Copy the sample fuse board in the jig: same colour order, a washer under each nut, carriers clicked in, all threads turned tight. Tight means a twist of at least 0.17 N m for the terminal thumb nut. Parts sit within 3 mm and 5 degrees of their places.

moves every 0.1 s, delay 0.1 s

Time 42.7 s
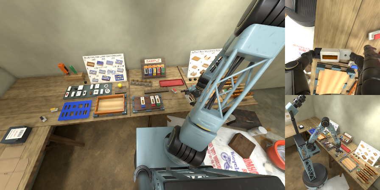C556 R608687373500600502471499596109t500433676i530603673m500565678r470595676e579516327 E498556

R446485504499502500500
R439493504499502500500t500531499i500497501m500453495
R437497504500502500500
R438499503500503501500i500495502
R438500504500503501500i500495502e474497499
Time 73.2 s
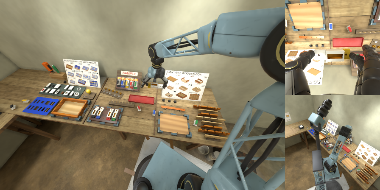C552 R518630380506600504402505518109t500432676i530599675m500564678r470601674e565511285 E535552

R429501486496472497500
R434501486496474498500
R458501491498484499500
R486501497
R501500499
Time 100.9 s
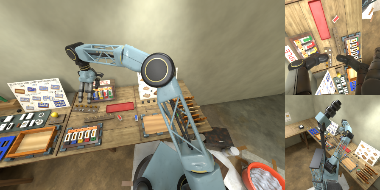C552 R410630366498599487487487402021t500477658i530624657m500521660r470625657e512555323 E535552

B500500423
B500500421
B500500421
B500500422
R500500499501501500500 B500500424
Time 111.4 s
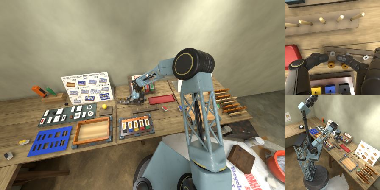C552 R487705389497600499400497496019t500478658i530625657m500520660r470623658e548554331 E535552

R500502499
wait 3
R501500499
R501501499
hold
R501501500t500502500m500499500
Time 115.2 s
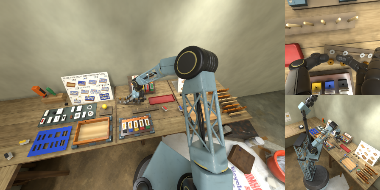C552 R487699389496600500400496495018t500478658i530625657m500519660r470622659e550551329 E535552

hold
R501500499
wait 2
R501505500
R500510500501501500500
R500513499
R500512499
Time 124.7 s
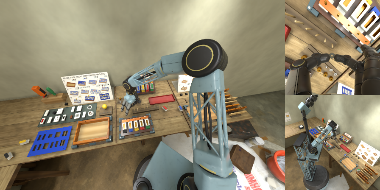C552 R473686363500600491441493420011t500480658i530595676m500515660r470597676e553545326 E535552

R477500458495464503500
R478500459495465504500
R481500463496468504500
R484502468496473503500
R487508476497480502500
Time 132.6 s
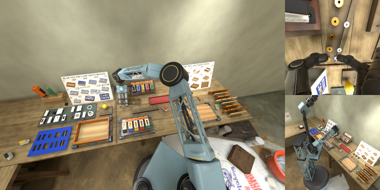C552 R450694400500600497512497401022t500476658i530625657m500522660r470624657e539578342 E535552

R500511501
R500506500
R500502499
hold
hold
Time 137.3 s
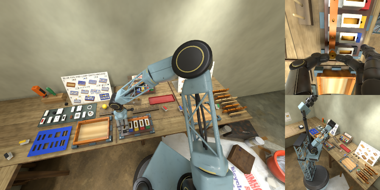C552 R457692335500600498519498402016t500479658i530595676m500519661r470595676e543545325 E535552

Ri500505497m500495498r500505497
R501500500
hold
Ri500502499r500502499
hold
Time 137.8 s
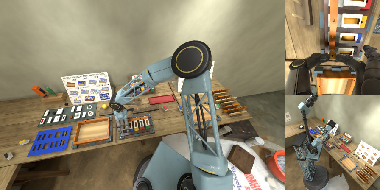C552 R457692335500600498519498402016t500479658i530602673m500519661r470602673e543545325 E535552

hold
R500501500499500500500
R500503500497500501500
R500504501497500501500
R501505500
R501504499
R501504499
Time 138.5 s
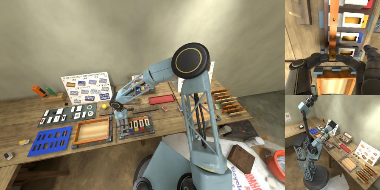C552 R457694335500600495519495402016t500479658i530602673m500519661r470602673e544549327 E535552

R501503500
hold
R501500500m500494497r500499501
Ri500498501r500497501
Ri500497502r500497502
Ri500496502r500497501
hold
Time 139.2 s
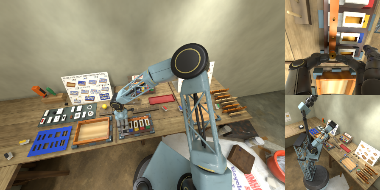C552 R457695335499600495519495402016t500479658i530600674m500519660r470600674e544549327 E535552

hold
Rt500502499m500497499
Rt500500499i500501499m500499500r500501500
Rt500499500m500501500
hold
Rt500498500i500501500m500502500
R501500499t500498500m500502500
Rt500496500m500505500
Ri500509495m500503500r500510495
Ri500515491r500516490
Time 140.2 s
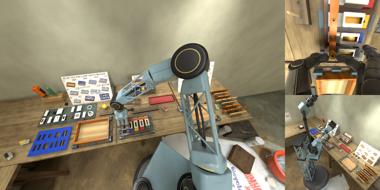C552 R457695335499600495519495402023t500476658i530600674m500523660r470599674e544549327 E535552

Ri500516490r500516490
R505502500498500499500i500514490r500514490
R513506500494499498500i500511492r500511492
R517508505492499497500i500508494r500507494
R513507512492500498500
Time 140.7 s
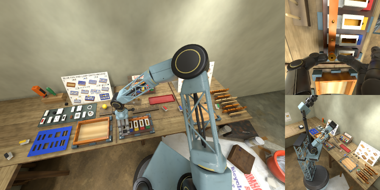C552 R461696336502599489520489403026t500475658i530622659m500524660r470622659e548553331 E535552

R500505509495500499500r500503497
R486503500i500501499
R474501495
R469499499500500500500r500504496
R476498495m500495498
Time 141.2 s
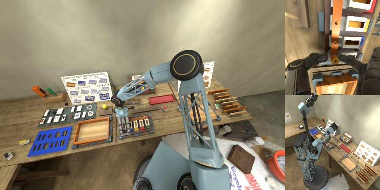C552 R457698338503599483520483404030t500475658i530623658m500528662r470622660e545559334 E535552

R492497479m500494497
R509496475m500498499
R521497491
R529500503
R534501501
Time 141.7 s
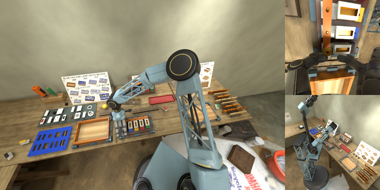C552 R454697332503599484520483403026t500473658i530623658m500523660r470622659e543556333 E535552

R529501502
R511502517t500506498
R492504523t500504499
R480504509t500501500
R473500496
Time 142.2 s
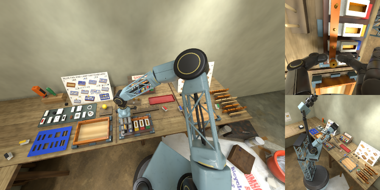C552 R462698338503598483520482404026t500474658i530623658m500523660r470622659e549557333 E535552

R468499498
R475499496
R492498480m500494498
R510495475m500498500
R522496490
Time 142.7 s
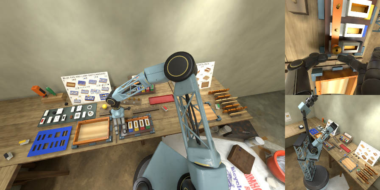C552 R451698333504598483520482404026t500474658i530623658m500524660r470622659e541559333 E535552

R528499503m500501500
R534501501
R529502502
R511503517t500507498
R492504523t500504499
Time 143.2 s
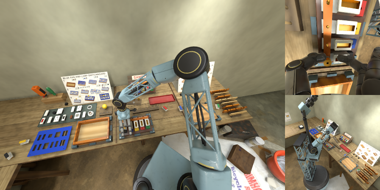C552 R463697334503599483520483404028t500473659i530623658m500524660r470622659e549555333 E535552

R480503509t500501499
R473500496
R469499498t500499500m500498500
R475499496m500494498
R492497480
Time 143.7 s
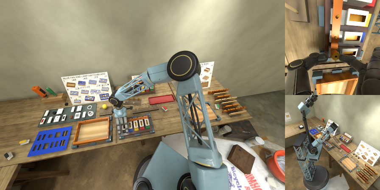C552 R453698338504598483520482404030t500475657i530623658m500528661r470622659e542559335 E535552

R510495475m500498499e503492495
R522497490
R528500503m500501500
R533501501
R529502502t500504499
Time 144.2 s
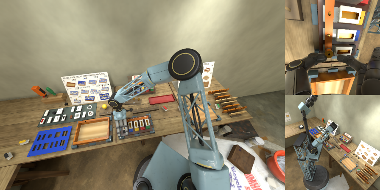C552 R459697332503599483520483404030t500469659i530623658m500523660r470622659e548554331 E535552

R512503517t500507498
R492504523
R480503509t500501500
R474500496
R469499498m500498500
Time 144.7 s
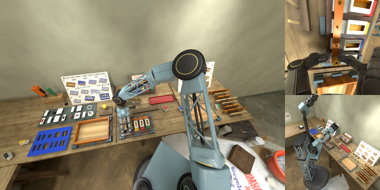C552 R459698337504598482520482404029t500475658i530623658m500527661r470622659e545558334 E535552

R474500504m500495499
R487501504m500494498
Rm500498499
R501499499
hold
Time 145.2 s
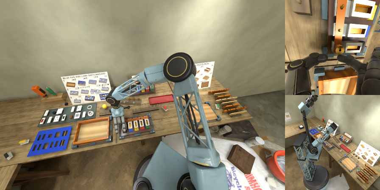C552 R450698338504598483520482404025t500474658i530623658m500523660r470622659e540561335 E535552

R503498491
R506496475
R512496475
R521498492
R528500503
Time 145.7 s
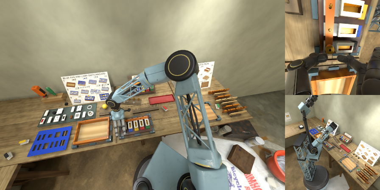C552 R452697331504599483520483403025t500474658i530623658m500523660r470622659e541557333 E535552

R534500500
R529501502
R511503517t500507498
R491505523t500504499
R480504509t500501500
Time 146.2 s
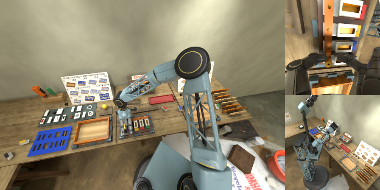C552 R463697337503599483520483404026t500474658i530623658m500523660r470622659e549557334 E535552

R473500496
R468498498m500498500
R475499496
R492498480m500494499
R510495475m500498500
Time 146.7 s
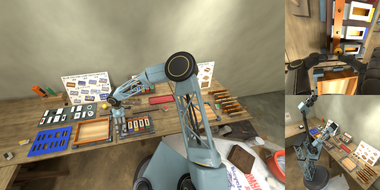C552 R451698337504598483520482404027t500474658i530623658m500525660r470622659e541559334 E535552

R521496490
R528499503m500501500
R534501501
R530502502
R512503517t500507498e509512509
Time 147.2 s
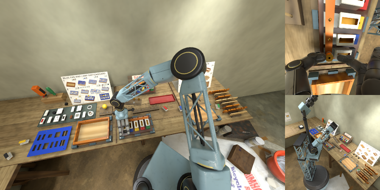C552 R463697332504599483520483404030t500470659i530623658m500523660r470622659e549553331 E535552

R492504523
R480504509t500501500
R473500496
R468498498t500499500
R475499496m500495498
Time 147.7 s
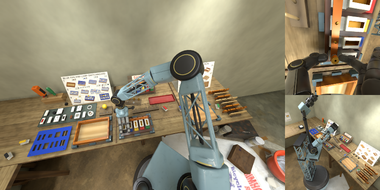C552 R455698337503598483520482404030t500475658i530623658m500528662r470622659e542560335 E535552

R493498480m500494498
R510496475m500498499
R521496490
R528499503
R534501501m500501500
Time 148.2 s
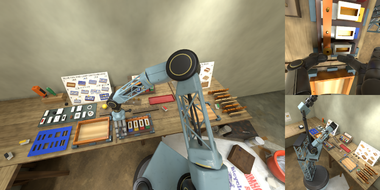C552 R454697331503599484520483403026t500473658i530623658m500523660r470622659e543556333 E535552

R530502502t500504499
R512503517t500507498
R492504523t500504499
R479503509t500501500
R473500496
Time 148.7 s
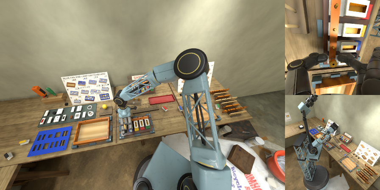C552 R461698338503598483520482404026t500475658i530623658m500524660r470622659e548558333 E535552

R469499498m500498500
R475499496
R492497480m500494498
R510495475m500498499
R522496490
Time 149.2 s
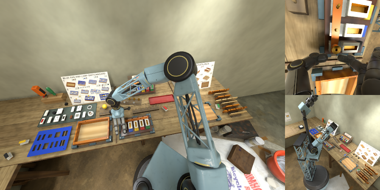C552 R451698333504598483520482404026t500474658i530623658m500524660r470622659e541558333 E535552

R528500503
R536502502
R533502505
R515502516t500507498
R493503522
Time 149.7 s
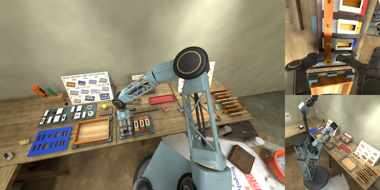C552 R463697333503599483520483404029t500471659i530623658m500523660r470622659e549554331 E535552

R478505510t500501499
R473501497
R469498497m500498500
R473500504
R487501504m500494498
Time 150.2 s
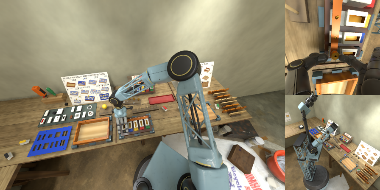C552 R452698338504598483520482404028t500474657i530623658m500526661r470622659e540560335 E535552

Rm500498499
Rt500500501
hold
R502500492m500501500e500501501
R505497476e500494496
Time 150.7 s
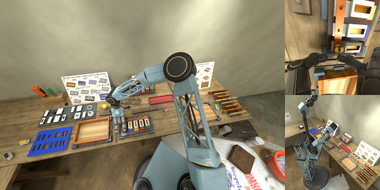C552 R450698338504598483520483404025t500474658i530623658m500523660r470622659e540560334 E535552

R512496475e504490494
R521497491e512492497
R529499503e519495500
R534500500t500501499
R528502502t500505498
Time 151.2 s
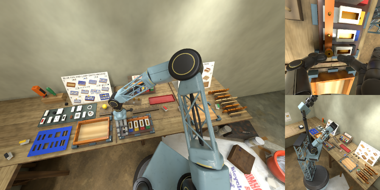C552 R457697332503599484520483404030t500470659i530623658m500524660r470622659e545555332 E535552

R511503517t500507497
R492504523
R480503509t500501500
R474500496
R469499498m500498500
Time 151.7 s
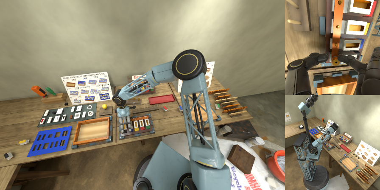C552 R459698337504598482520482404028t500475657i530623658m500527660r470622659e545559334 E535552

R476501499
R494501489499501499500m500495499
R511499485498501500500
R519499494496500500500m500499500
R517502503496497500500m500501500
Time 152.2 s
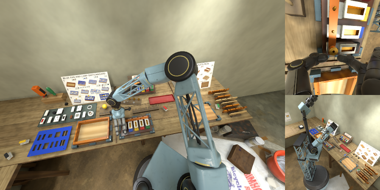C552 R454698334504598481519480404025t500475658i530623658m500523660r470622659e544560335 E535552

R509502503498492500500m500501500
R503500499499488500500
R500499499500487500500
R501500500500487499500
R501500499500487500500
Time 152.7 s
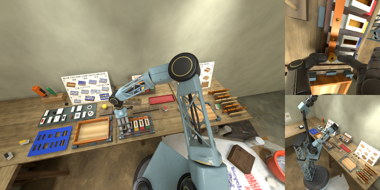C552 R457698335508597479536477409026t500475658i530623658m500524660r470622659e545563336 E535552

R501500499500490500500
R501500500500495500500
hold
hold
Rt500503500m500497500r500503497
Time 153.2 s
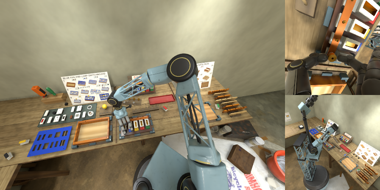C552 R457698335511597480546477414026t500475658i530623658m500524660r470622659e544563337 E535552

Rt500505500m500493500
Rt500501500m500495500
Rm500499500r500503497
Rt500505497i500499500m500491495r500501499
Rt500512493i500496503m500482489r500498501
Rt500517491i500493506m500475485r500495504
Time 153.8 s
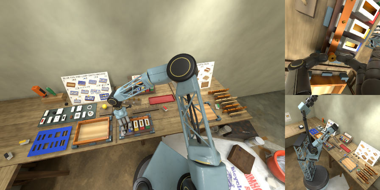C552 R458698335511597480546477414019t500477657i530619662m500519659r470619662e544563337 E535552

Rt500515492i500494505m500477486r500493505
R501499500501504500500t500516492i500495504m500476486r500495504
R501499500500511500500i500495503r500497502
R501499499500516500500i500496503
R501499500500518500500i500497502r500499500
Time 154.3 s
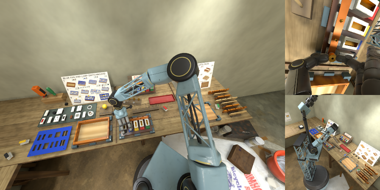C552 R457699335508597479534478409017t500478657i530610669m500519659r470607671e545562336 E535552

R501499499500518500500i500495503r500501499
R501499499500518500500i500498501
R501499499500518500500i500498501
R501499499500518500500i500497502
R501498499500518500500
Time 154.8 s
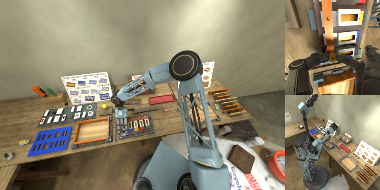C552 R457698335502598478505478403017t500478657i530606671m500519659r470603673e546559334 E535552

R501499499500518500500
R501499499500515500500
R501499499499509501500i500501499
hold
R501499499500501500500
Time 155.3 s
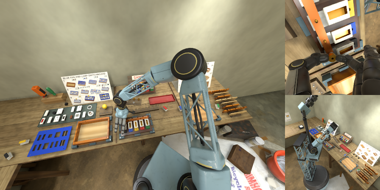C552 R457698335495597478481477405017t500479657i530603673m500519659r470603673e547555332 E535552

Ri500498501
hold
Ri500496502
R500499499500503500500
R500499499500509500500
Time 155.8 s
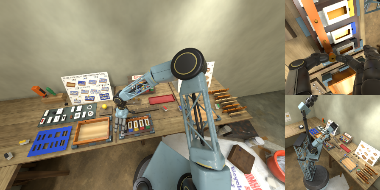C552 R457698335496598478480478405017t500478657i530601674m500519659r470603673e547555332 E535552

R501499499500514500500i500497501
R501499499500516500500
R500499499500516500500
R500499499500515500500i500497501
R501499499500515501500
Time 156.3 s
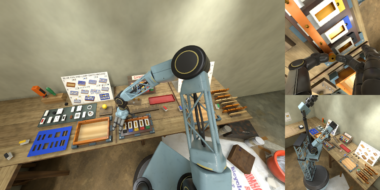C552 R457698335491598480456478413017t500478657i530597675m500519659r470603673e546551329 E535552

R501499499500515501500
R501499499499513500500
R500499499500508500500
hold
R501499499500501500500
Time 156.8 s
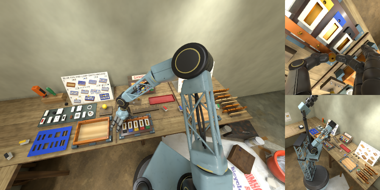C552 R457698335486598483439478423017t500478657i530595676m500519659r470603673e545548327 E535552

hold
hold
Rt500508497m500487494r500503499
Rt500501500m500499500r500501500
Rt500499500m500499500
Rm500500499
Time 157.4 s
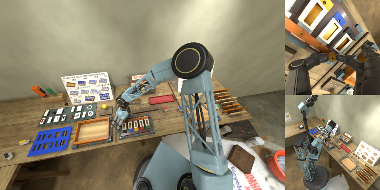C552 R457698335486598483439478424019t500477658i530595676m500520660r470605672e545547326 E535552

Rt500499499m500500499
Ri500502499m500501499r500502499
Rt500498499i500504498m500503499r500503498
Rt500498500r500503498
Rt500498500m500502500
Rt500499500
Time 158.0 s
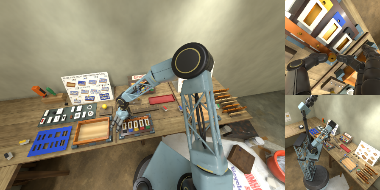C552 R457698335486598483439478424025t500474657i530598674m500523659r470605672e545547327 E535552

R500500500500496500500t500500501i500513493r500510493
R500500500500490500500i500519488r500512492
R501500500500485500500i500519488r500514489
R501499500500483500500i500513490r500508493
R501499499500483500500i500508494
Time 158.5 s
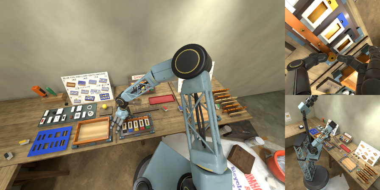C552 R457698335489598481450478417026t500474658i530616664m500523659r470616664e546550328 E535552

R500500499500484500500i500503497r500503497
R501501500500484500500
R501500499500484500500i500504496r500505496
R501500499500483500500i500505496
R500500499500483500500i500503497
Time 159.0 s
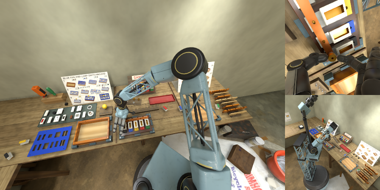C552 R457698335496598478481478404026t500474658i530621661m500523659r470616665e547556332 E535552

R500500500500484500500i500504497r500505496
R501500499500484500500i500501499r500505496
R501500499500484500500i500501499r500505496e499513508
R501500500500484500500r500504496
R501500500500488500500i500502498
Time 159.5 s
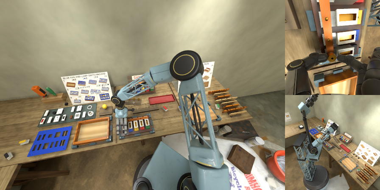C552 R457698335503597478511478403026t500474658i530623659m500523659r470622659e547561336 E535552

R500500499500494500500i500503497
R500499499500495500500
R501500500500492500500
R501500500500489500500
R501500499500487500500
